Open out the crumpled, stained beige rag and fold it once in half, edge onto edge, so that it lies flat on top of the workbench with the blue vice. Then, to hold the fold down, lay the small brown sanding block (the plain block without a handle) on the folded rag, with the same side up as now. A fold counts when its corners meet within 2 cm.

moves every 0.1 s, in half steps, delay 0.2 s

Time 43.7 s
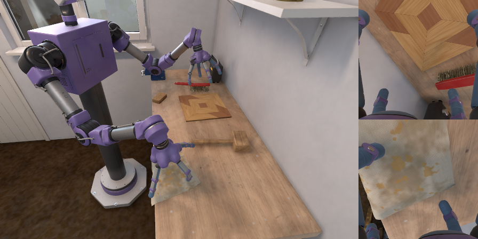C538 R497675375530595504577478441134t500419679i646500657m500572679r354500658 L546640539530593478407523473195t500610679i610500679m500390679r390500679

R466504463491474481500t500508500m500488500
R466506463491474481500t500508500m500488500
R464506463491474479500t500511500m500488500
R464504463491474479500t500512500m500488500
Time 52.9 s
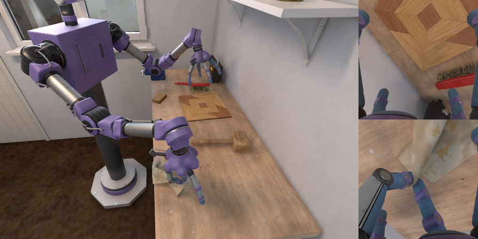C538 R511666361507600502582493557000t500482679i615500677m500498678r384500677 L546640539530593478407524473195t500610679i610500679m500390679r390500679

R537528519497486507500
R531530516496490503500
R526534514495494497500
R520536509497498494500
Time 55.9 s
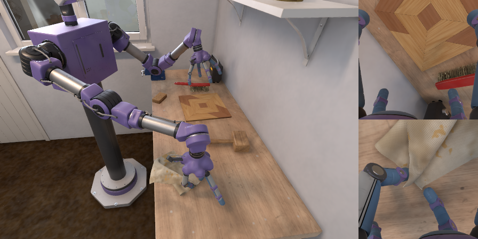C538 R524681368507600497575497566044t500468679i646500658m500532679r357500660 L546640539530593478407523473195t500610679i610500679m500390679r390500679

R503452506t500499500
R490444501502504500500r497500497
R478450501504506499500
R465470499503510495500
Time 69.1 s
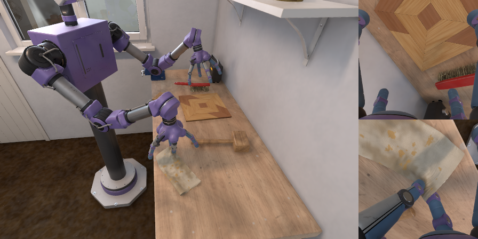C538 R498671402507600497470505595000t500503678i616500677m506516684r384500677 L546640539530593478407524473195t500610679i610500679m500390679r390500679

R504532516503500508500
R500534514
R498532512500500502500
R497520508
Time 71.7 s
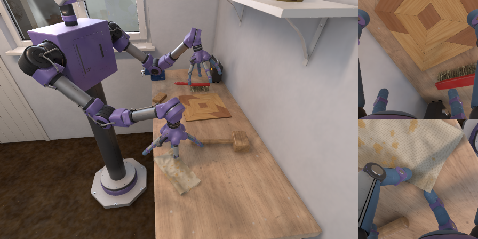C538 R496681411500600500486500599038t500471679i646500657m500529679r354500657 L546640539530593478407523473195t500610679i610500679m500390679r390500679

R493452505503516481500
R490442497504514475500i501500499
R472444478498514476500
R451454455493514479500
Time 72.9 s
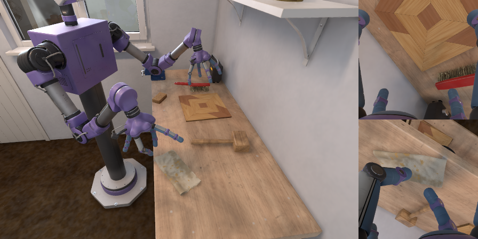C538 R470653388537591482523510597038t500471679i644500659m500529679r354500657 L546640539530593478407523473195t500610679i610500679m500390679r390500679

R471484470
R490494487500502500500
hold
hold
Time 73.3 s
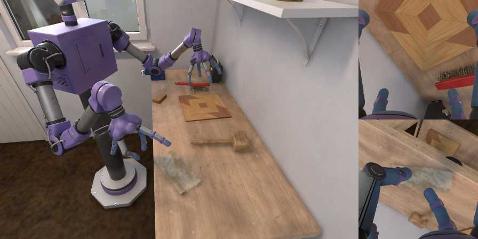C538 R462648379538590478528511595038t500471679i644500659m500529679r354500657 L546640539530593478407523473195t500610679i610500679m500390679r390500679

hold
hold
Lt500494503i497500501m500503501r503500501
Lt500463511i482499507m500518507r518499507
Lt500424510i454497512m499546512r546498512
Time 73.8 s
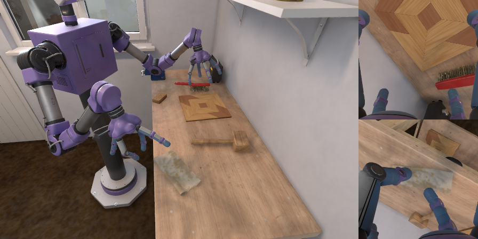C538 R462648379538590478529511595038t500471679i644500659m500529679r354500657 L546640539530593478407523473195t500609679i610500679m500390679r390500679

Lt500395493i429495509m499571509r571497509
Lt500398471i433496503m499567503r567497503
Lt500435472i460497500m500540500r540498500
Lt500472483m500517499
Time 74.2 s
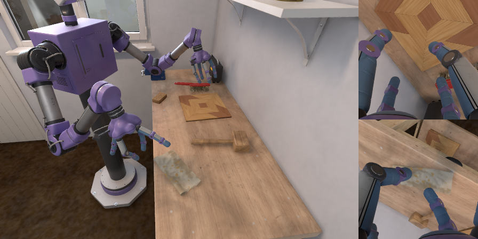C538 R462648379538590478529511595038t500471679i644500659m500529679r354500657 L546640539530593478407523473033t500504680i549496691m499452691r451497691

Lt500494496i501500500m500499500r499500500
Lt500503502i496502493m500504493r504501493
Lt500510507i495504475m501506474r505502474
Lt500517511i495504452m501505452r505503452
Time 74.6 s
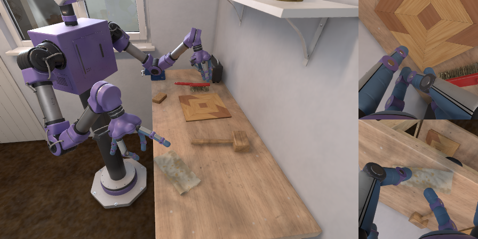C538 R462648379538590478529511595038t500471679i644500659m500529679r354500657 L546640539530593478407523473000t500477664i533495689m499467689r467497689

Lt500514509i505503453m501496450r494503451
Li511502467m501502462r490502471
Lt500511507m500497482
Li505501495m500495495r495500497
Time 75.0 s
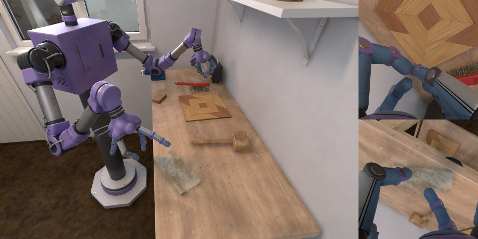C538 R462648379538590478529511595038t500471679i644500659m500529679r354500657 L546640539530593478407523473002t500492674i529499637m500471637r471500637

Lt500506503i502500498r497500496
Lt500511505m500506502
Lt500512505m500506502
Lt500512504
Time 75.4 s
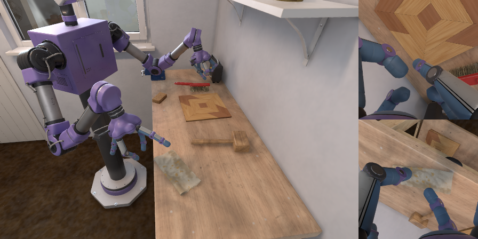C538 R462648379538590478529511595038t500471679i644500659m500529679r354500657 L546640539530593478407523473014t500501679i534500632m500467633r466500633

Lt500512504m500501504
Lt500512503
Lt500512503m500499504
Lt500512503m500499504
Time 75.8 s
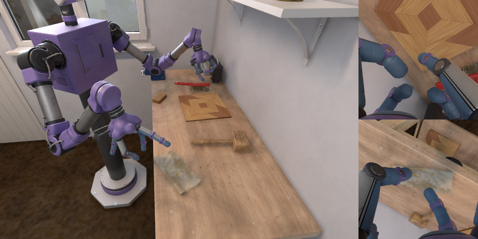C538 R462648379538590478529511595038t500471679i644500659m500529679r354500657 L546640539530593478407523473025t500517685i534500632m500472637r465500632

Lt500512502m500499504
Lt500512502m500499504
Lt500512501m500499504
Lt500512501m500499504
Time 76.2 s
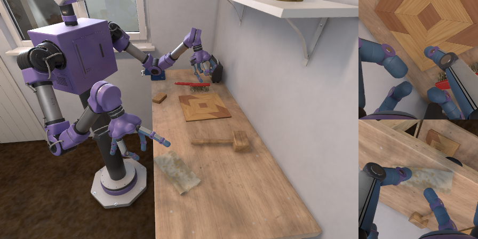C538 R462648379538590478529511595038t500471679i644500659m500529679r354500657 L546640539530593478407523473043t500534689i534500632m500471642r465500632

Lt500512500m500499504
Lt500512500m500499504
L499494506500502498500t500512500m500498504
L495482521501504496500t500512499m500498504
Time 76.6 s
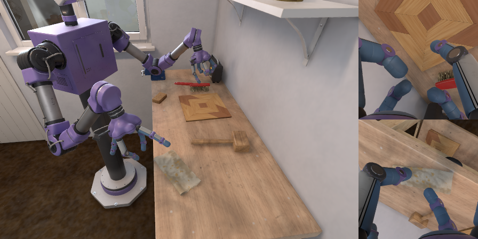C538 R462648379538590478529511595038t500471679i644500659m500529679r354500657 L546640539530593478407523473058t500547689i534500632m500470647r465500632

L491468534501506492500t500512499m500498504
L486456541502508488500t500512498m500498504
L480450543504510487500t500512498m500498504
L474448540506512487500t500512497m500498504
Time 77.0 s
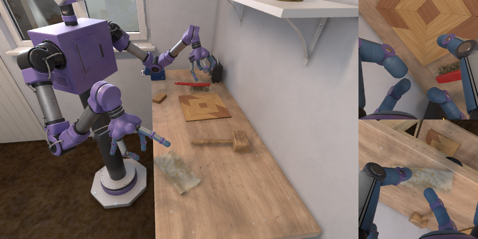C538 R462648379538590478529511595038t500471679i644500659m500529679r354500657 L544634545535591478407530477075t500562688i534500632m500467652r465500632

L469450537508514489500t500512497m500498504
L462454530508516489500t500506497m500498504
L452468519509520493500t500500498m500498504
L437492509510524499500t500496499m500497504
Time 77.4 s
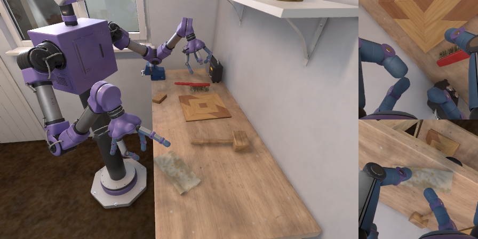C538 R462648379538590478529511595038t500471679i644500659m500529679r354500657 L538623553541589479409539488091t500576684i534500632m500465657r465500632

L427516499511526504500t500494499m500497504
L424542491510526511500t500494498m500497504
L425560483508526515500t500494498m500497504
L428568480505524518500t500492497m500497504
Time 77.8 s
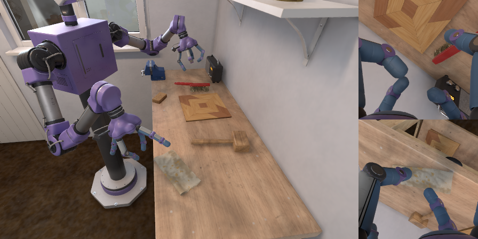C538 R462648379538590478529511595038t500471679i644500659m500529679r354500657 L523626553536591480408538508088t500569683i534500632m500461662r465500632

L429570482503520520500t500492497m500497504
L431572484501518520500m500497504
L431572484501516520500m500496503
L429570486499514520500m500496503
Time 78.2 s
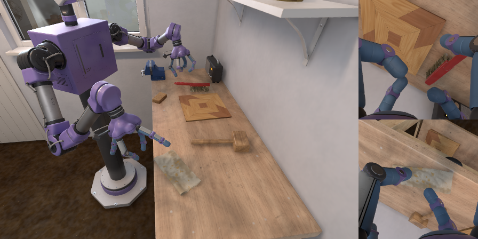C538 R462648379538590478529511595038t500471679i644500659m500529679r354500657 L507641549521595478407527524083t500560679i534500632m500457667r465500632

L425568487499514522500m500496503
L424564489499516522500m500497503
L421558487497514521500m500497503
L422554491497514521500m500496503
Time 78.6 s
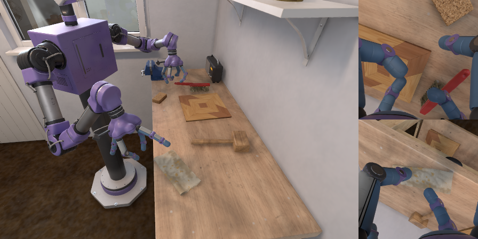C538 R462648379538590478529511595038t500471679i644500659m500529679r354500657 L491655546505597476407513534087t500559679i534500632m500453670r465500632

L426548493499512518500m500496503
L434540493498510516500m500496503
L441530497498508514500m500496503
L451524497498508514500m500496503
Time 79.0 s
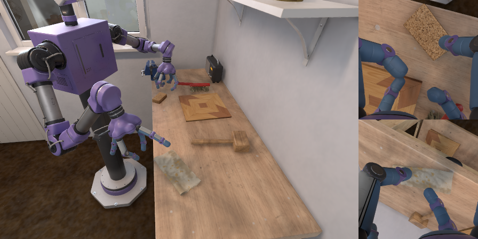C538 R462648379538590478529511595038t500471679i644500659m500529679r354500657 L474666544490596475409502542091t500560679i534500632m500448674r465500632

L465516497497506510500m500496503
L482508499m500496502
Lm500496502
hold
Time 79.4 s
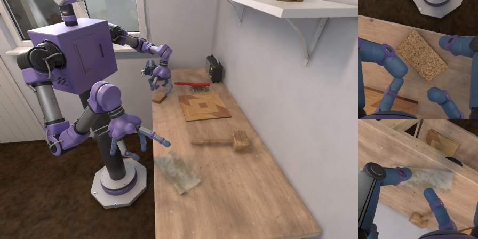C538 R462648379538590478529511595038t500471679i644500659m500529679r354500657 L466669543483595474411496545097t500560679i534500632m500443677r465500632

hold
L500514498
L497528496498500498500
L497530496497500496500
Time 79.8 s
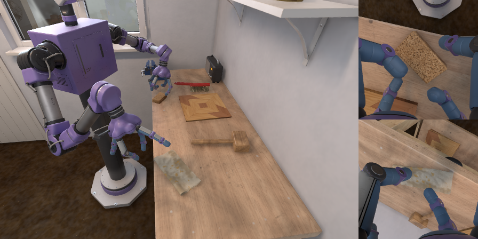C538 R462648379538590478529511595038t500471679i644500659m500529679r354500657 L466670543483595474411496545099t500560679i534500632m500441679r465500632

L498526500
L500526498
L500526500
L500524500
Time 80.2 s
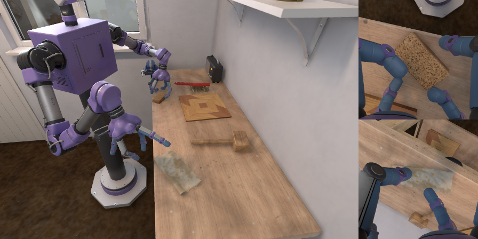C538 R462648379538590478529511595038t500471679i644500659m500529679r354500657 L466677542484595473411498546099t500560679i534500632m500441679r465500632

L500522500
L500514500
hold
hold
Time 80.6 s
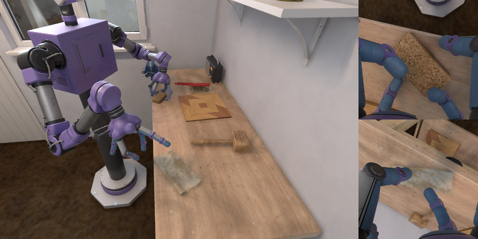C538 R462648379538590478529511595038t500471679i644500659m500529679r354500657 L466681542484595473411498545099t500560679i534500632m500441679r465500632

hold
Lt500490503m500506502
Lt500492504
Lt500492504m500506502
Lt500487501m500506502
Lt500484499m500506502
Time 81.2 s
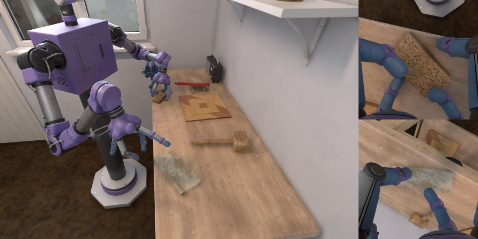C538 R462648379538590478529511595038t500471679i644500659m500529679r354500657 L466681542484595473411498545087t500552682i534500632m500445680r465500632

Lt500482497m500506502
Lt500483496m500508501
Lt500488497m500509500
Lt500491498m500511499
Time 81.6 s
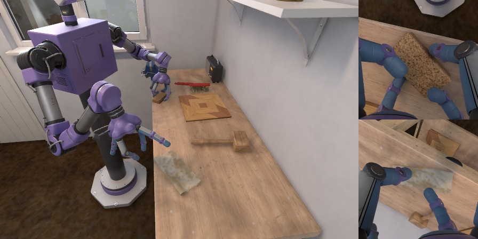C538 R462648379538590478529511595038t500471679i644500659m500529679r354500657 L466681542484595473411498545064t500534681i534500632m500451683r465500632

Lt500489497m499512498
Lt500483493
Lt500479490
L500500500
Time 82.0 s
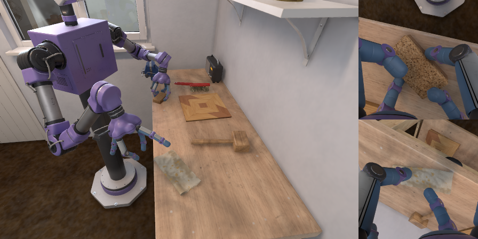C538 R462648379538590478529511595038t500471679i644500659m500529679r354500657 L466681542484595473411498545057t500529681i534500632m500452684r465500632

L500490500t500482491
L500478502t500486492
L504464501
L512454500
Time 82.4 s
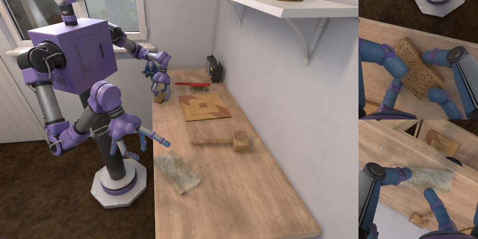C538 R462648379538590478529511595038t500471679i644500659m500529679r354500657 L466679542484595473411498545056t500521678i534500632m500445686r465500632

L535444501500498498500
L557438504497498496500
L572434506495498495500
L576432505495496495500
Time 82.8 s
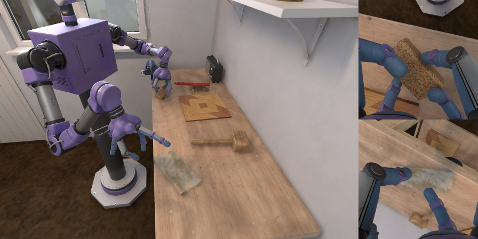C538 R462648379538590478529511595038t500471679i644500659m500529679r354500657 L471669543486595473411499545056t500520677i534500632m499444686r465500632

L576430505493494495500
L575432503491494495500
L575432503491494493500
L575432501489494494500
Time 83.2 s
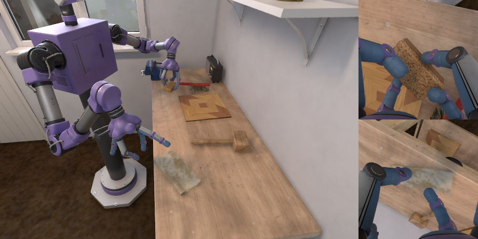C538 R462648379538590478529511595038t500471679i644500659m500529679r354500657 L487654544490594469409504542056t500520677i534500632m499444686r465500632

L577434499487494494500
L578436495485494494500
L579440484483496494500
L581446476481496495500
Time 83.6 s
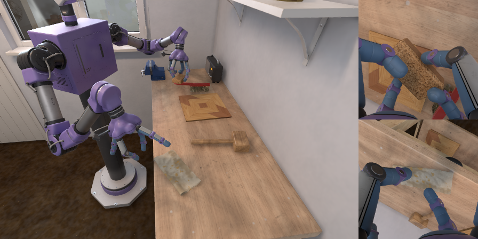C538 R462648379538590478529511595038t500471679i644500659m500529679r354500657 L503639544495591460408511537056t500520677i534500632m499444686r465500632

L582462464479496495500
L580476450481498495500
L571496435483500496500
L564512424488500500500
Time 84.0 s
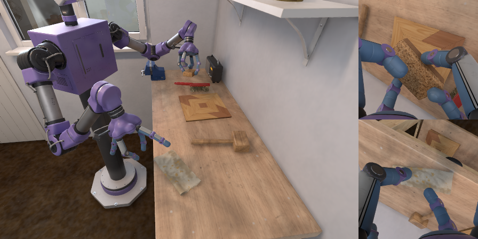C538 R462648379538590478529511595038t500471679i644500659m500529679r354500657 L520629538498585447407519533056t500520677i534500632m499444686r465500632

L555528417492500501500
L546536414494500501500
L538544412498498502500
L532548412501496504500
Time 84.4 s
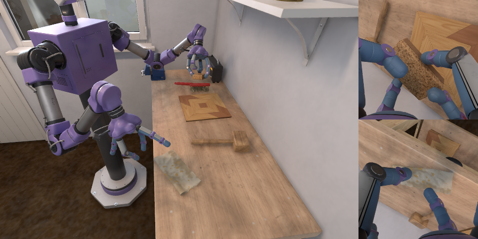C538 R462648379537590478529511595038t500471679i644500659m500529679r354500657 L533632522497580440408521532056t500520677i534500632m499444686r465500632

L525550409503496506500
L519552410507496505500
L515554411509496505500
L512554413509496507500
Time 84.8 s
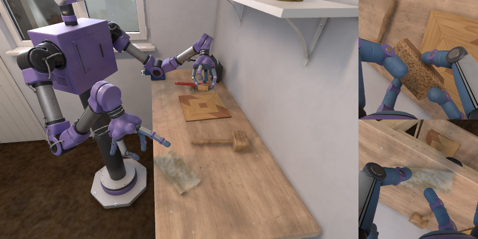C538 R462648379537590478529511595038t500471679i644500659m500529679r354500657 L540641503494580440406516531056t500520677i534500632m499444686r465500632

L506552418511496506500
L503550421513496504500
L499548421513496504500
L495546424515496504500
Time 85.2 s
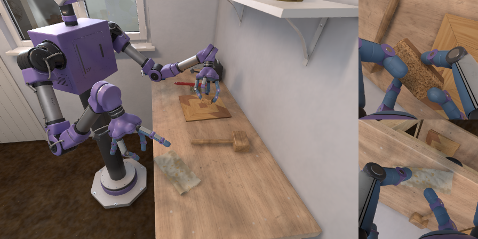C538 R462648379537590478529511595038t500471679i644500659m500529679r354500657 L542652486491584446405509530056t500520677i534500632m499444686r465500632

L492544428517498504500
L490542431516498502500
L488540435516498500500
L487536439516498500500
